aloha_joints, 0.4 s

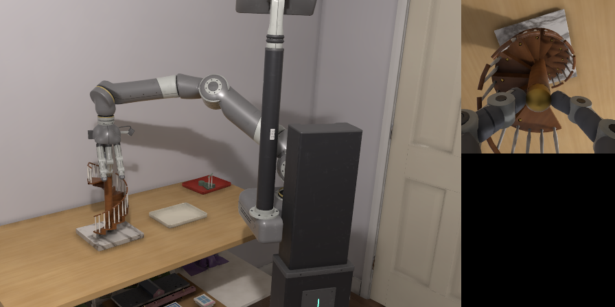R joints -40 54 39 55 -60 96 -144, 437 600 272, 0 0 -100, -99 -12 0, 26, tips 0 -25 176, 30 124 158, 0 24 178, -30 122 160. Torso joints 793. Base. Camera -1366 643 873, 92 -26 -29, -26 -96 4
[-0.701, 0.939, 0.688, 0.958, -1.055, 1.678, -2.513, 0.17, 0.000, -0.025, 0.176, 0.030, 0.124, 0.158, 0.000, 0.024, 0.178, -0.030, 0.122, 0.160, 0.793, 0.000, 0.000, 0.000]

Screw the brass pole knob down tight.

[-0.809, 0.886, 0.433, 0.954, -0.825, 1.629, -1.839, 0.05, 0.000, -0.003, 0.166, 0.030, 0.112, 0.167, 0.000, -0.013, 0.160, -0.030, 0.111, 0.168, 0.792, 0.000, 0.000, 0.000]
